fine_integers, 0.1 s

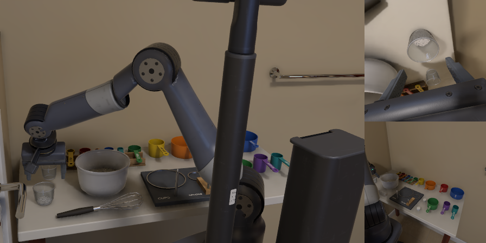R 494 359 917, 41 -11 -90, 29 96 1, 83. Base. Camera -577 593 1491, 79 -51 -35, -52 -85 7
49411,35851,91669,4038,26693,-721,8275,0,0,0

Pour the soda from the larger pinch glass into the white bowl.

48270,36414,91991,2054,23988,-851,8275,-1,-5,0
